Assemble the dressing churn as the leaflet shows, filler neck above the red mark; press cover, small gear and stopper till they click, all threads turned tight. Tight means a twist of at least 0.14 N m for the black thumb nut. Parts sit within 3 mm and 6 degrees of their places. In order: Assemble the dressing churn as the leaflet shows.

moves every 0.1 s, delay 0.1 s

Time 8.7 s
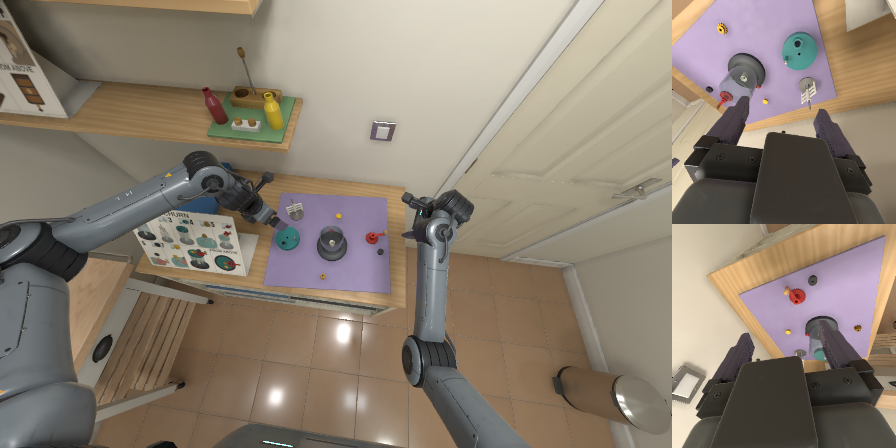C564 R561672334483594530470524408094e549645236 L449668337519596518427502568094e380587279

hold
B501497504
B503491513
B507482525
B511472538
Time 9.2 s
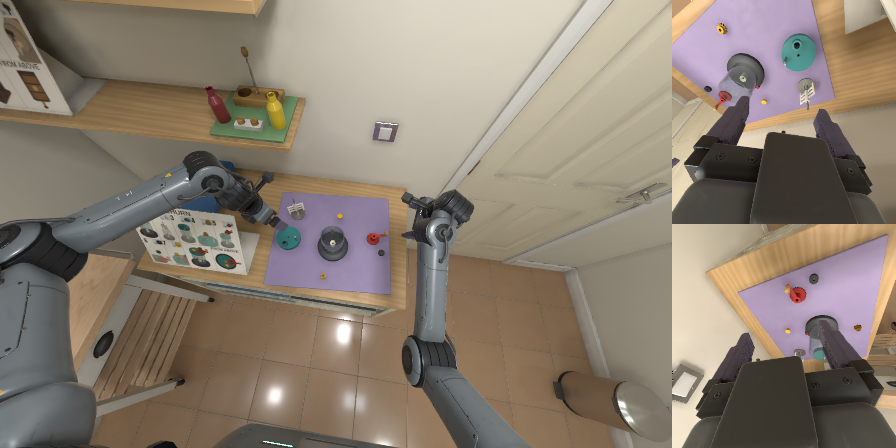C564 R561672334483594530470524408094e548645235 L449668337519596518427502568094e380587280

B515464550
B518458559
B520453566
B522449571
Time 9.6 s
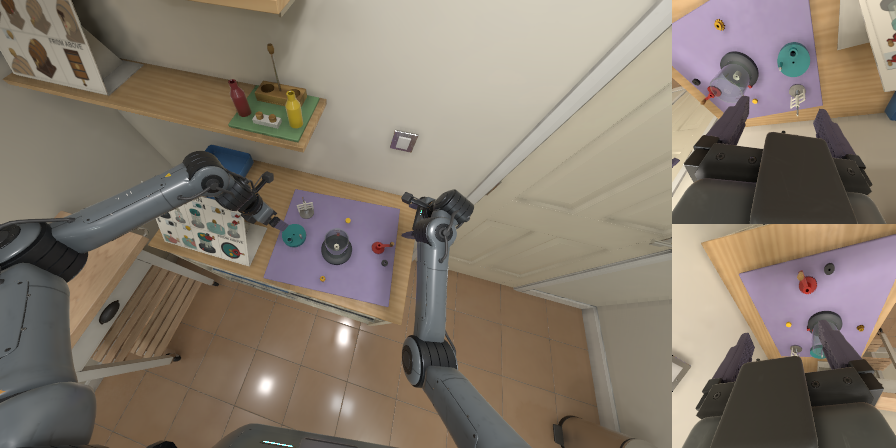C564 R561672334484594530470524408094e549645236 L449668337519596518427501568094e380587279

B523447574
B523447574
B522449573
B521452569
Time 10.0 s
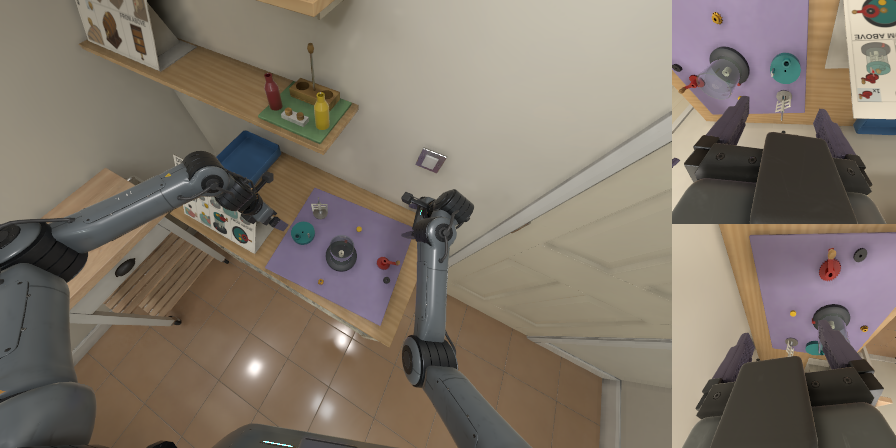C564 R561672334484594530470524408094e547645234 L449668337519596518427502568094e379587281

B519456563
B517461555
B513468545
B509477533
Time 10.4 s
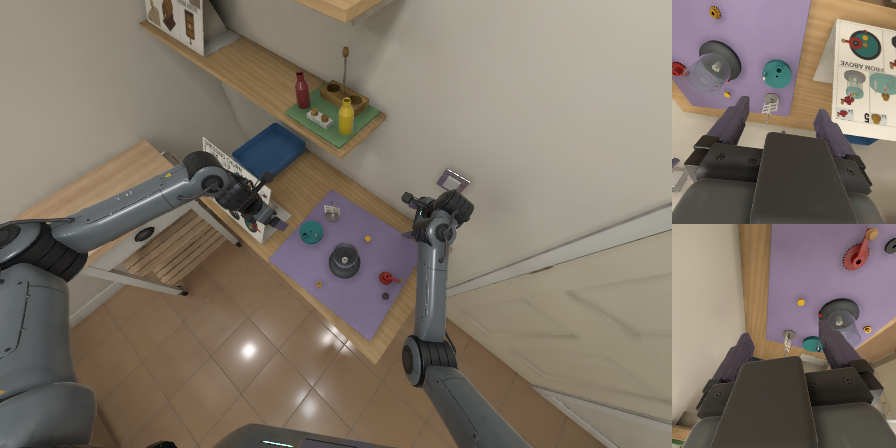C564 R561672334484594530470524408094e548645235 L449668337519596518427502568094e379587280

B506486521
B502494508
hold
hold
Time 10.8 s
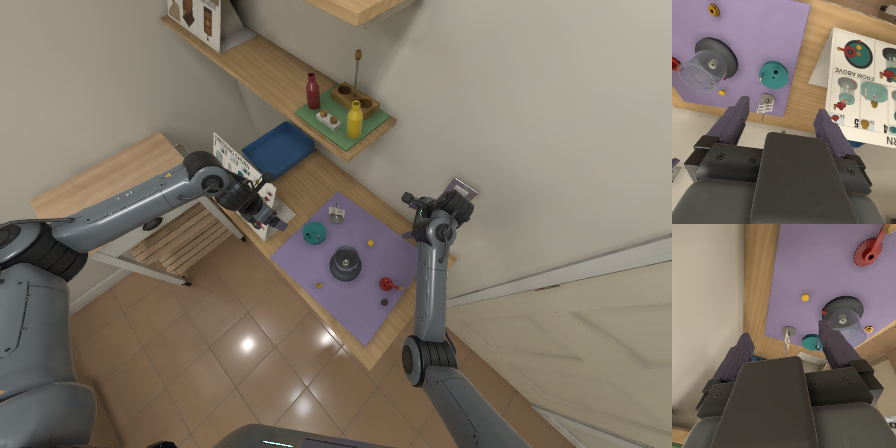C564 R561672334484594530470524408094e549645236 L449668337519596518427502568094e380587279

hold
hold
hold
R500502500 L500502500
R500506500e500506500 L500506500e500506500
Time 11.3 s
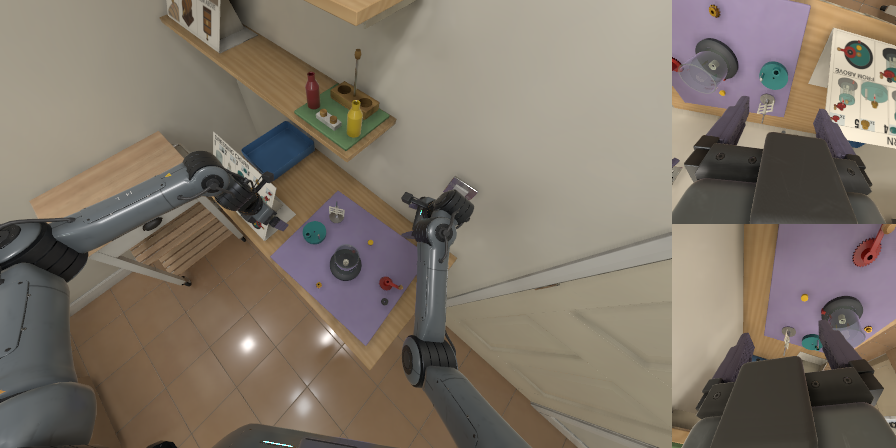C564 R561672334483594530470524408094e549645236 L449668337519596518427502568094e380587279

R500513500e501514500 L500513500e500514500
R500520499e500520500 L500520500e500520500
R500524500e498521499 L500524500e500522500
R500526500e498521499 L500525500e500522500
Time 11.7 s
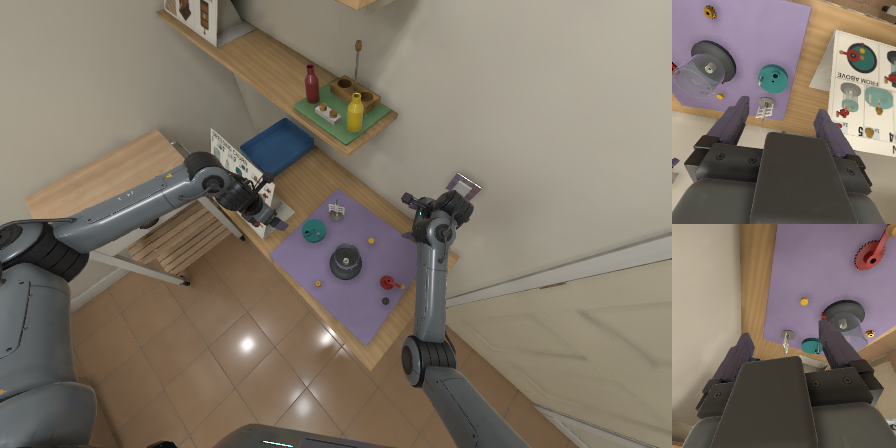C564 R561673334484594530470524408094e548645236 L449669337519596518427502568094e380587279

R500523500e499521500 L500523500e500522500
R500521500e500521500 L500522500e500521500
R500520500e500521500 L500521500e500521500
R500520500e500521500 L500519500e500521500
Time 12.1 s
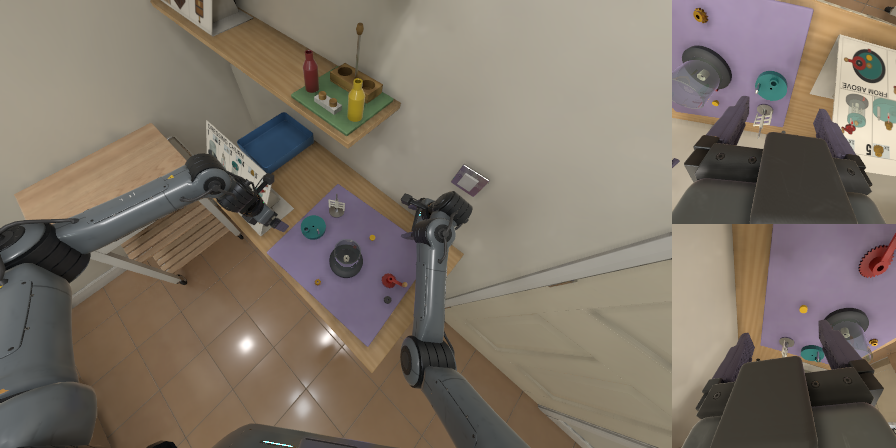C564 R561674334483594530470524408094e548645236 L449670337519596518427502568094e380587279

R500521500e500521500 L500520500e500521500
R500521500e500521500 L500521500e500520500
R499520500e500521500 L499521500e500520500
R500520500e500521500 L500520500e500521500
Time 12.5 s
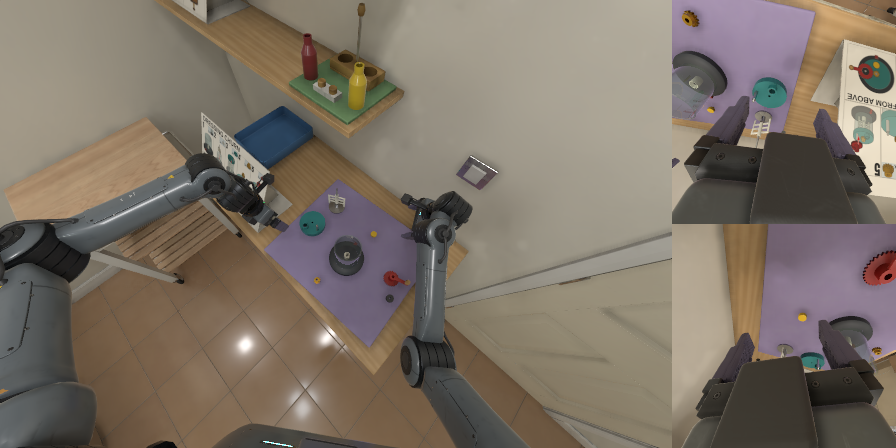C564 R561674334483594530470524408094e548644236 L449670337519596518427502568094e380586279

R500518500e502521501 L500518500e500520500
R500513500e503519501 L500512500e499516500
R500505500e502510501 L500505500
hold
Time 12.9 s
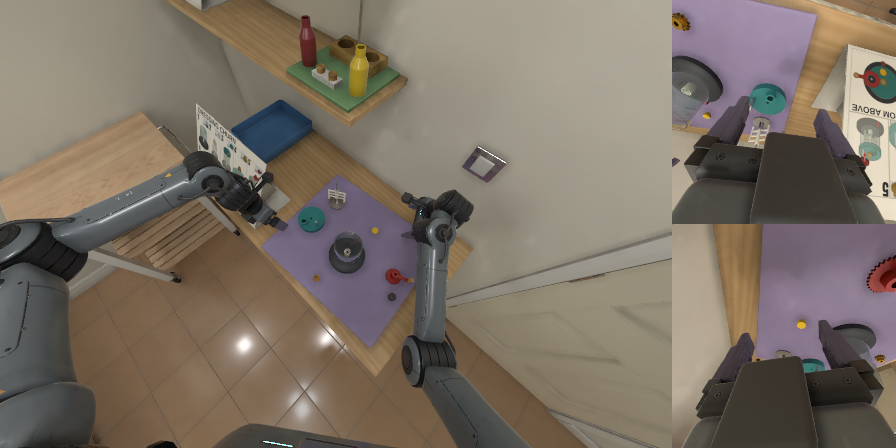C564 R561672334483594530470524408094e549645236 L449668337519596518427502568094e380586279

hold
hold
hold
hold
R501499501500500499500
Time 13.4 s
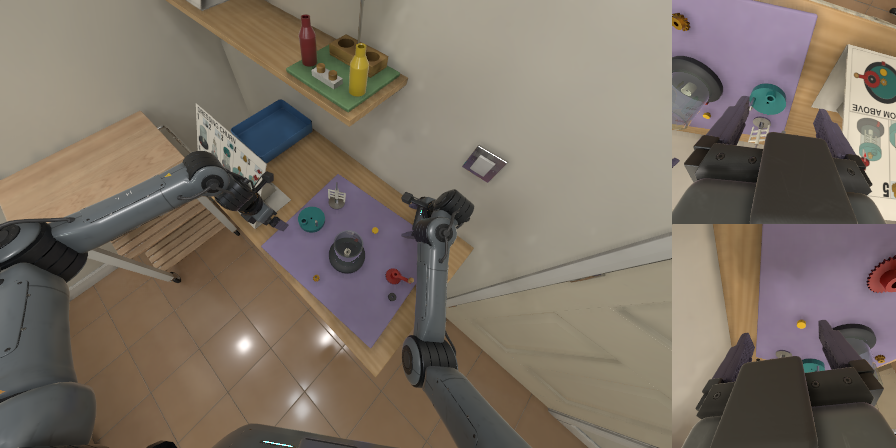C564 R561672334483594530470524408094e549645236 L449668337519596518427502568094e380587279

R504496503501499497500
R508491506503498494500
R511486509505497490500
R514481512507496487500
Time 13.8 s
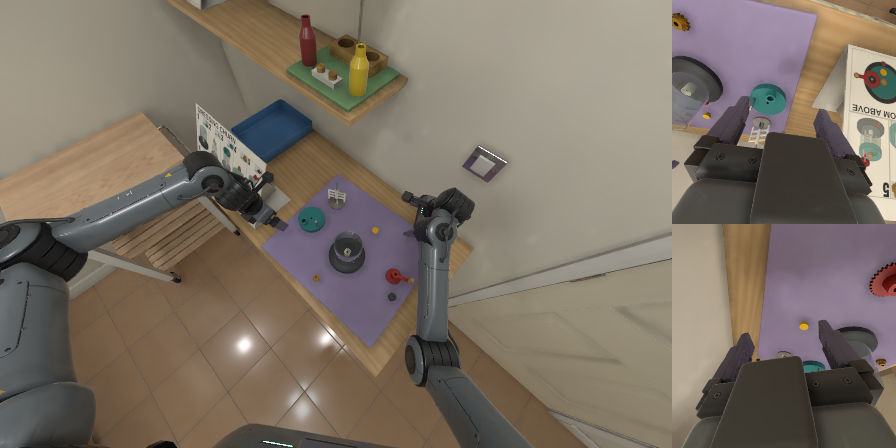C564 R563670336488594531472527408094e551645236 L449668337519596518427502568094e380587279

R514476514508494485500e523501498
R512473514509492482500e528500497
R508472513510491480500e534498497
R503470513511488479500e538495497
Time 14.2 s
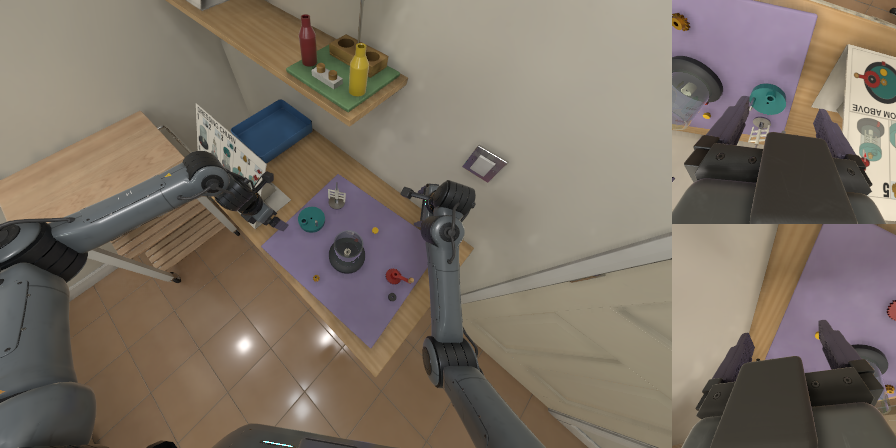C564 R569658342509590544492544411094e567645235 L449668337519596518427502568094e380587279

R497469515513484478500e540492498
R489464518515478476500e543488501
R479459521517471474500e545482505
R468458522517464473500e546476508
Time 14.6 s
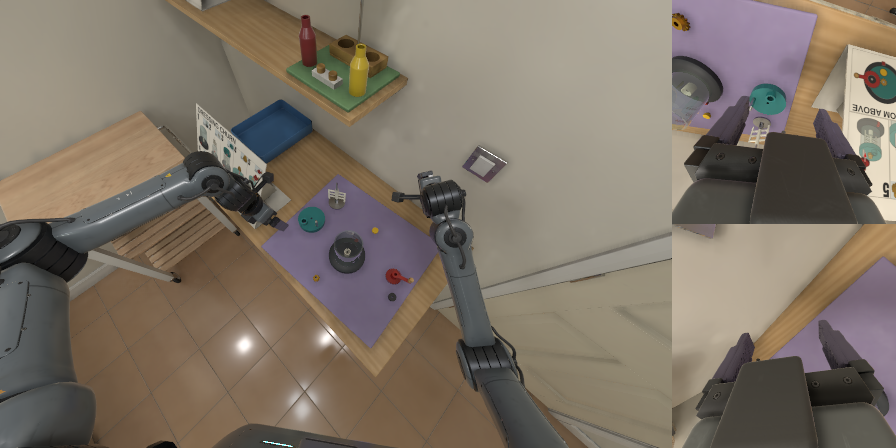C564 R568645348523575562527556422094e581641235 L449668337519596518427502568094e380587279

R461465515515459473500e544470509
R460479502510457474500e542468507
R464496488503458475500e540466505
R474513475496460477500e537464502
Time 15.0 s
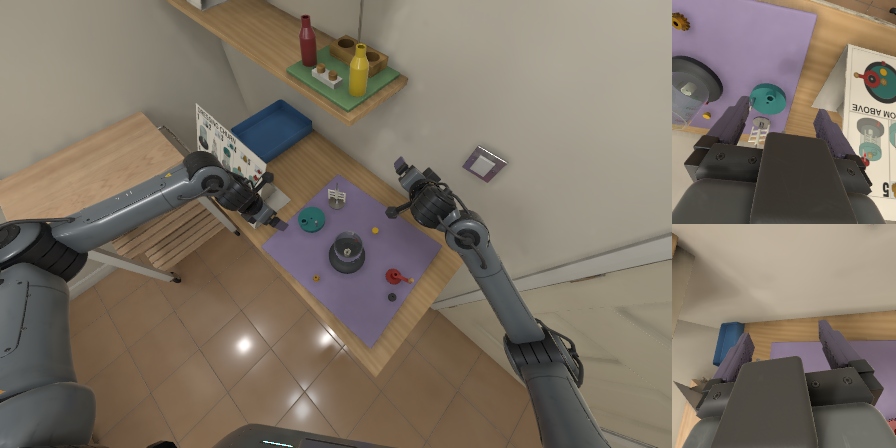C564 R552631354506552585583544467094e601628239 L449668337519596518427502568094e380587279

R488527463490464479500e535463498
R503536454486468480500e533464495
R516539448482473482500e530466493
R527536446480479484500e525468491
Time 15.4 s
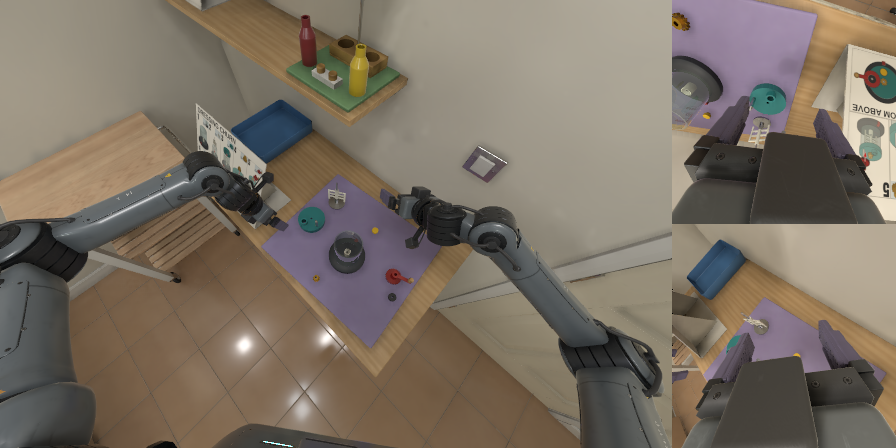C564 R546641339481565574598512515094e616612238 L449668337519596518427502568094e380587279

R533531446480484486500e521471490
R535526449480488489500e517475491
R533519454482491491500e513480492
R529512463485494493500e509484494
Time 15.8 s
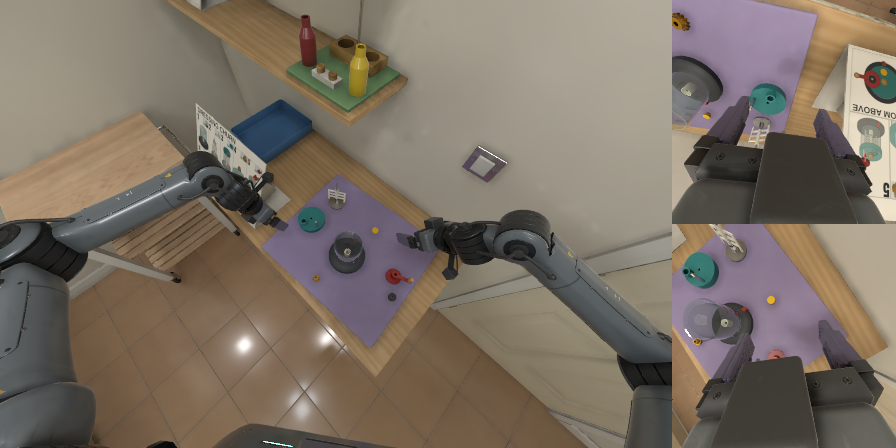C564 R560656315481587546593500537094e626600233 L449668337519596518427502568094e380587279

R522508472488496495500e506489496
R513504482493498497500e503493498
R505501492497499498500
hold
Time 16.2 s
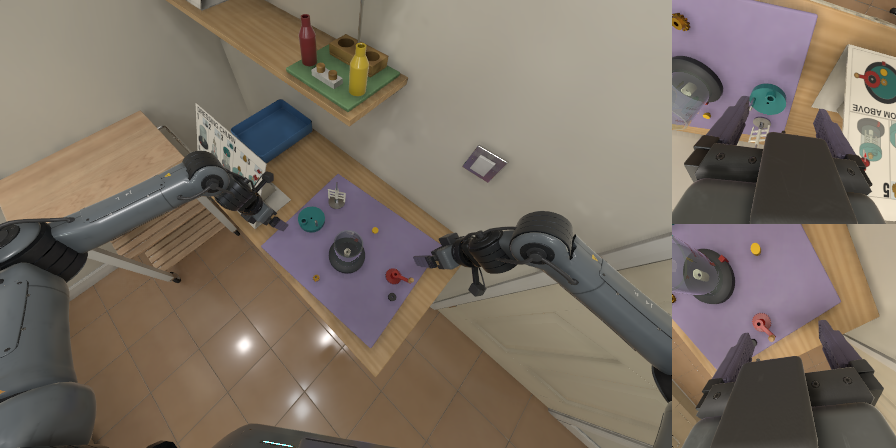C564 R570659301486595529590500543094e630594230 L449668337519596518427502568094e380586279

hold
hold
L500500500500499500500
L500499499499495499500
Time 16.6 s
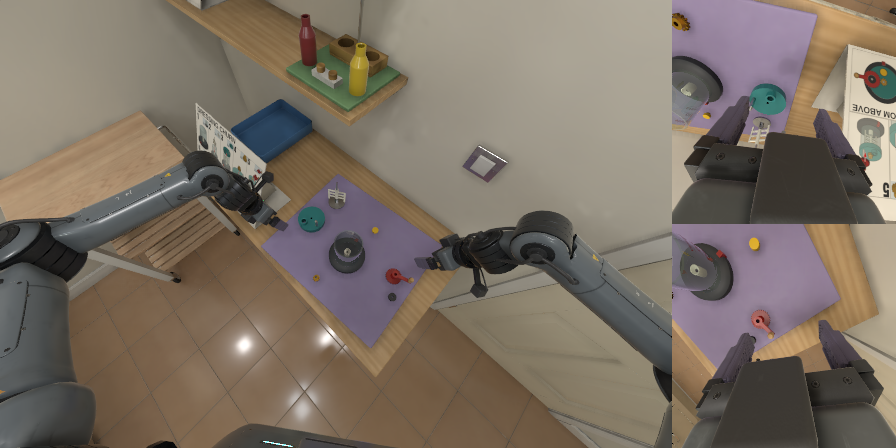C564 R570659301487595528590500544094e630594230 L449668337519596518427502568094e380586279

L500498498498490498500
L500497497497484497500
L500497496496479496500
L500496494495473494500
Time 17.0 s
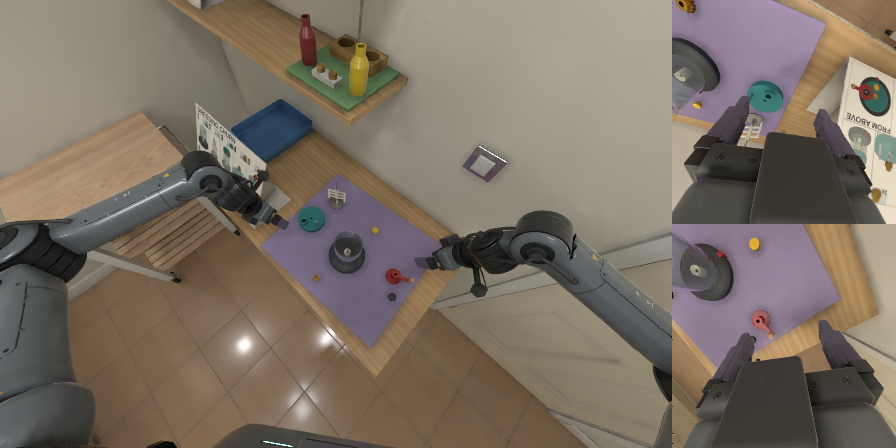C564 R570659301487595528590500544094e630594230 L449667335519596518413508549094e379587278

L500495493494468493500
L499495492494464493500
L500494492493461492500
L500494492492461492500
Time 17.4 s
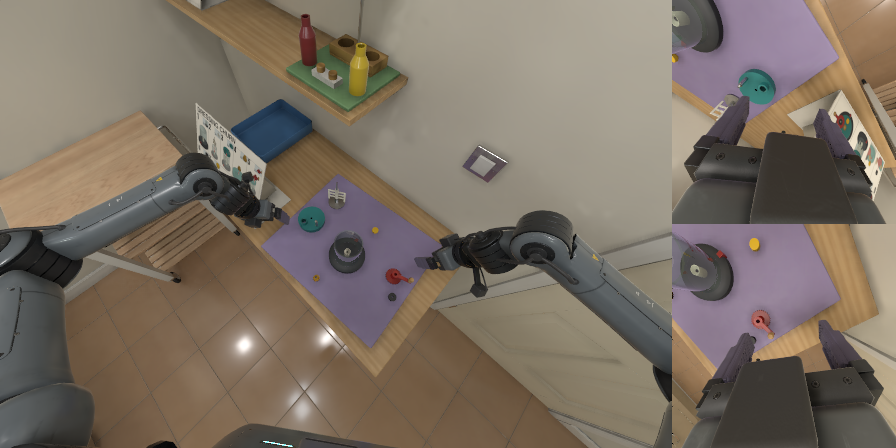C564 R570659301487595528590500544094e630594230 L449665333519596520402519504094e377588276

L500495492492461492500
L500496492493460491500
L500496491493460491500e496501495
L500496492492460491500e496499496
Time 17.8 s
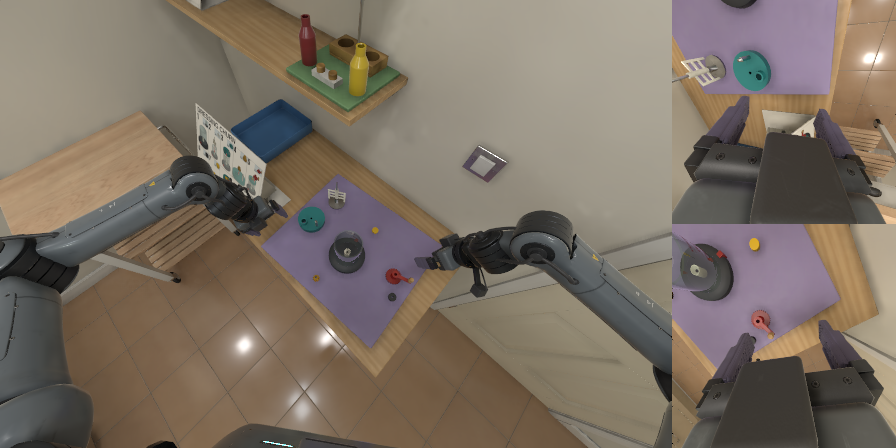C564 R570659301487595528590500544094e630594230 L449662329520596521421528446094e375590274

L500496492492461491500
L500497491492461491500
L500497492492461491500
L500498492492461491500e497498497
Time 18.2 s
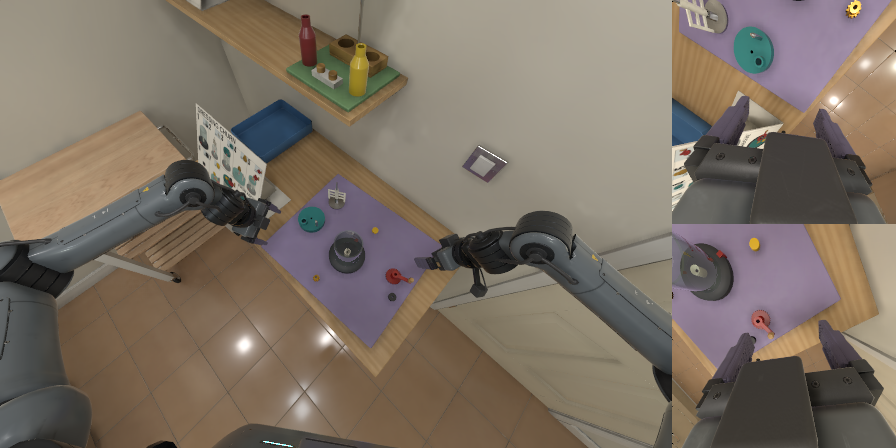C564 R570660301487595528590500544094e630594230 L449661325520596521470527408094e374590272

L500498492492460491500e495494497
L500498492493460491500e496495497
L500499492493461491500e496499496
L500499492493466491500
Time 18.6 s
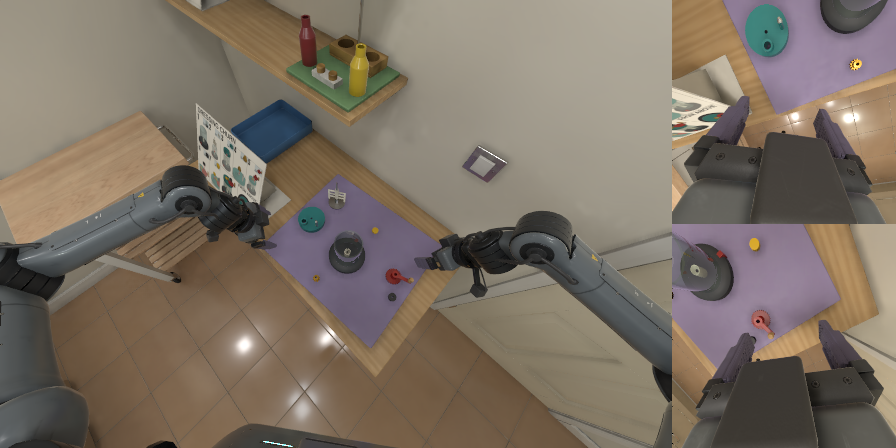C564 R570660301487595528590500544094e630594230 L448660321520595523538514409094e371589270

L500499493494471493500
L500500495495477494500
L500500497496482495500
L500500498497488497500
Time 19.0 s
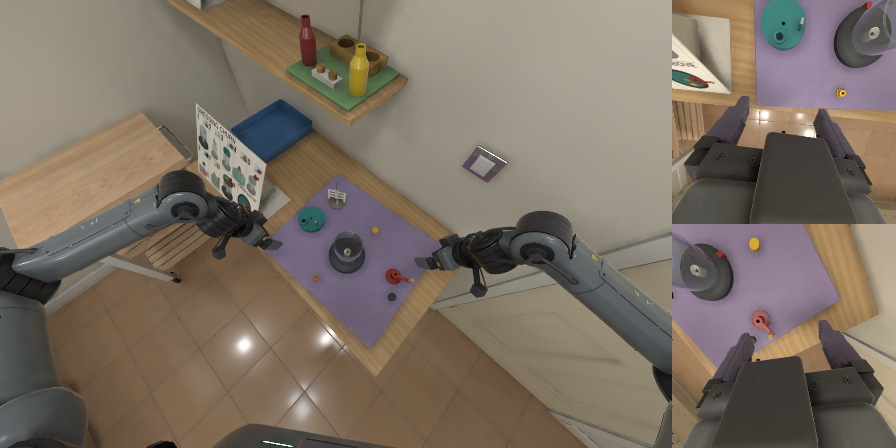C564 R570660301487595528590500544094e630594230 L448660319521595523567503426094e370590269

L500500498498493498500
hold
L500500500500499500500
L500500500
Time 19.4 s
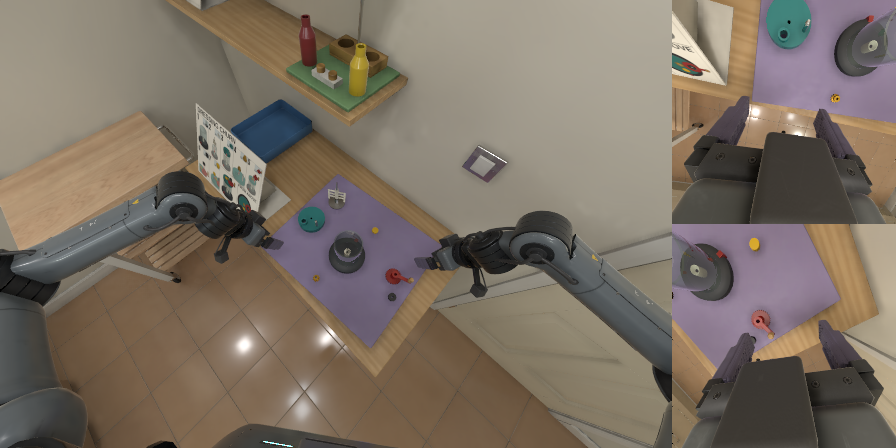C564 R570660301487595528590500544094e630594230 L448660318521595523574500433094e370590268

hold
hold
hold
hold
L506501507500500500496
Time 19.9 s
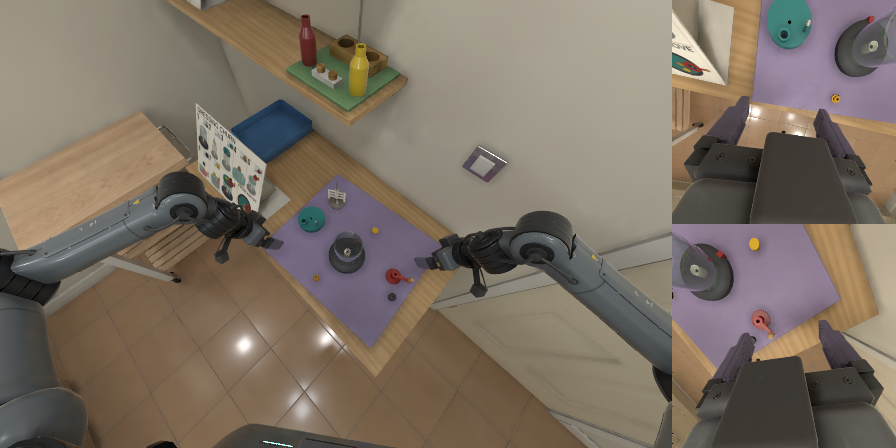C564 R570660301487595528590500544094e630594230 L448660318521595523574500433094e370590268

L513501515501501500489
L521502523501501499500
L527503529501501499480
L532503535502502499500
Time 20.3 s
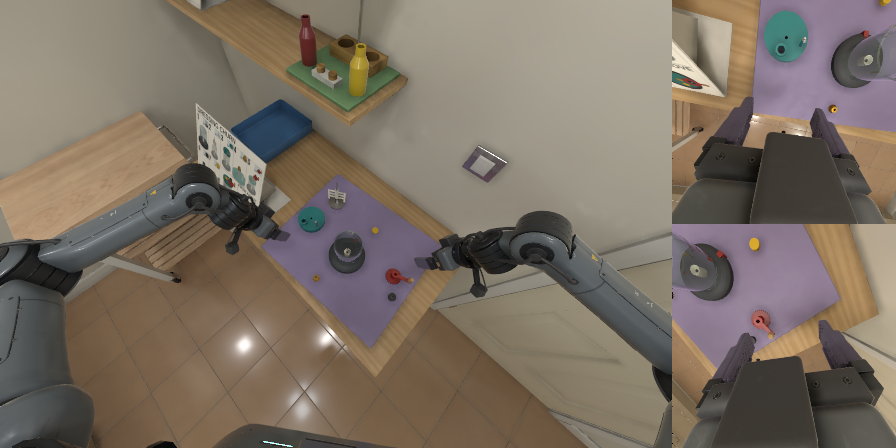C564 R570660301487595528590500544094e630594230 L455661326522595523573500432076e375592273

L536503539502502498490
L536504540502502498500e537501526
L537504541502502498490e540500525
L537503541503502499500
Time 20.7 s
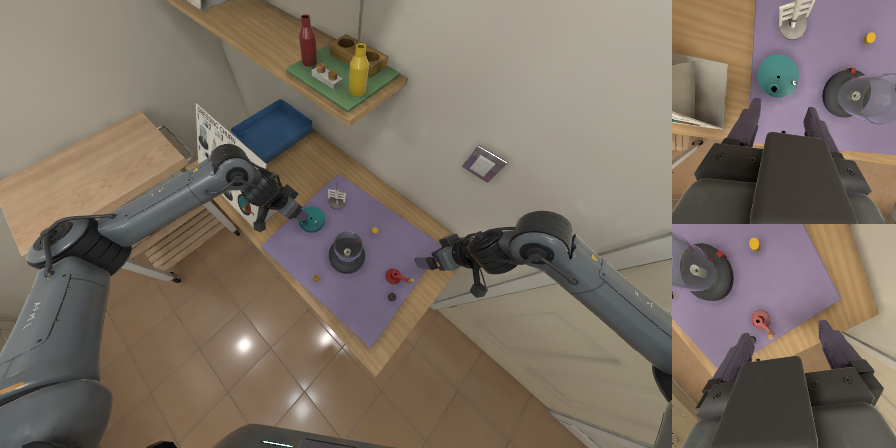C564 R570660301487595528590500543094e630594230 L471662343525594525571500430056e391594284

L537504540502502499490
L537503541502501498500
L535503540502501498494
L531504534502501498500
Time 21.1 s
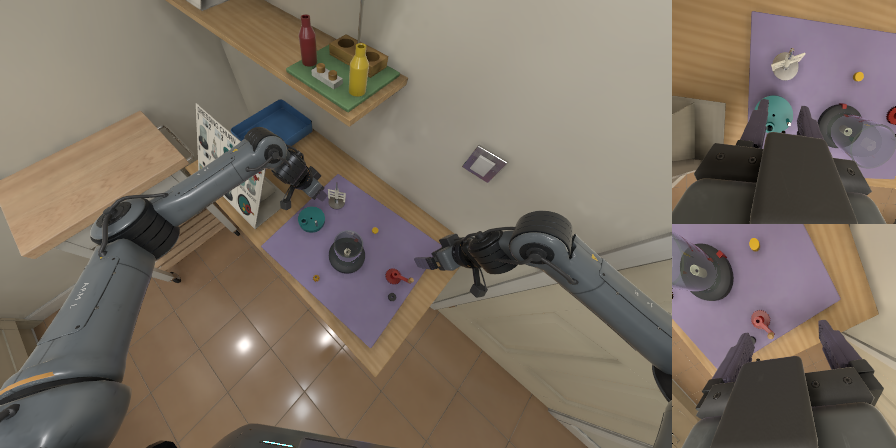C564 R570660301487595528590500543094e630594230 L487664360528592526569499428037e411594293

L525504527502501499500
L515507518502501500500
L507509509
L501508502
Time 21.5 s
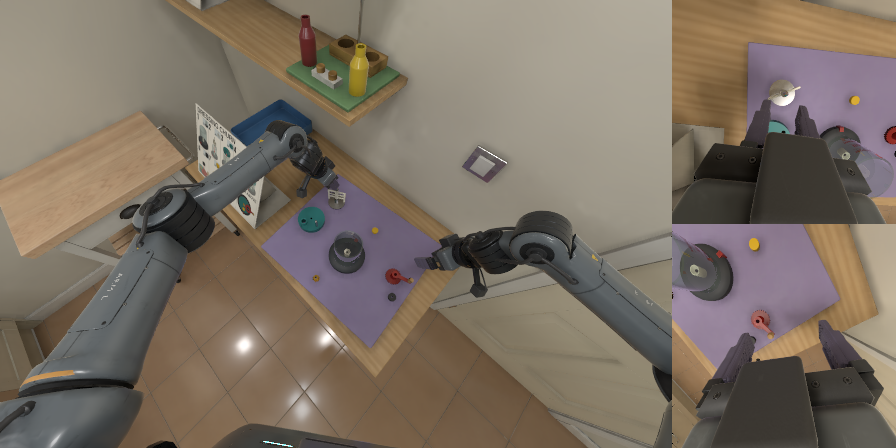C564 R570660301487595528590500543094e630594230 L497667371529592527568500427037e429593297

L500503500
hold
hold
hold
L507504505
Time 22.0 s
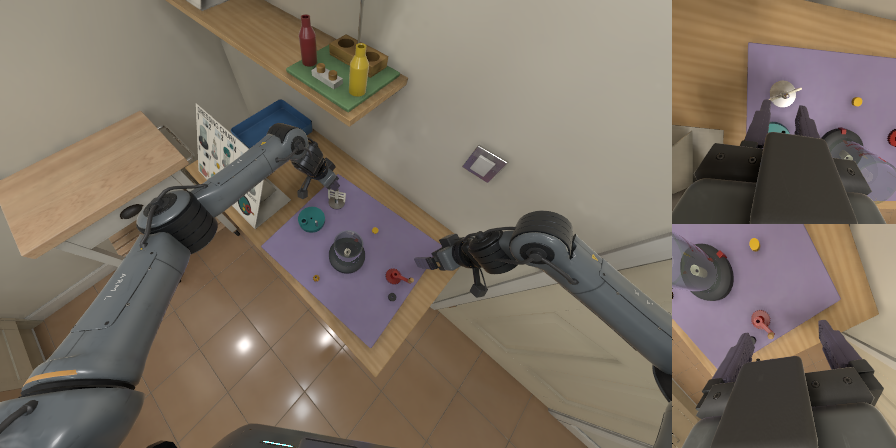C564 R570660301487595528590500544094e630594230 L497668371529592528568500427037e429593296

L513508510
L513512509
L507516507
L504517504
